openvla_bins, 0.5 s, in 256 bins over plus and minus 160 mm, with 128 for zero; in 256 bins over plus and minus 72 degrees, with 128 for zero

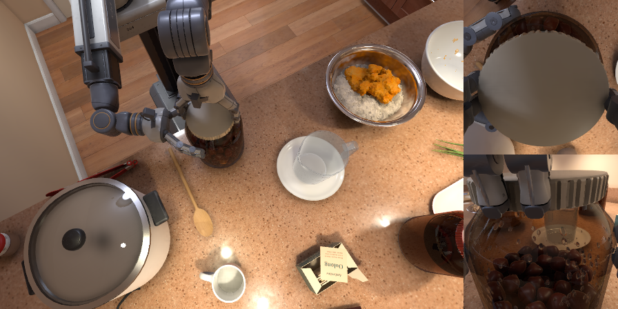R -79 -73 656, 100 3 -1, -3 94 -33, 126, tips 0 -75 145, 12 73 146, -12 75 146. L -53 -94 598, 6 34 94, 98 17 -12, 106, tips 0 65 145, 12 -58 147, -12 -58 146. Camera 749, -3 -33 -94

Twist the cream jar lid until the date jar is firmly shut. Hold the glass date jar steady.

128 128 128 128 128 128 255 128 100 123 128 151 123 128 152 123 123 130 131 128 125 126 220 128 163 128 128 103 128 128 103 129
